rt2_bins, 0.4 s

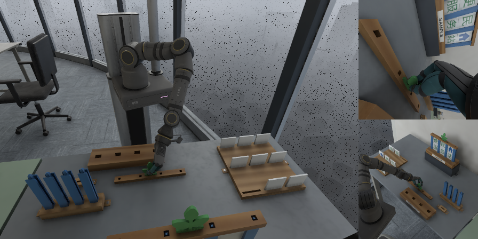R 515 -89 39, -15 -51 -85, 92 -38 6, 2, tips 13 29 105, 18 42 105, 3 44 104. Base. Camera 999 -217 625, -73 38 -57, 45 90 2

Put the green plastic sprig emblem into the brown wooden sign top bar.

0 129 129 130 128 128 128 246 126 116 131 129 133 130 128 131 129 128 128 128
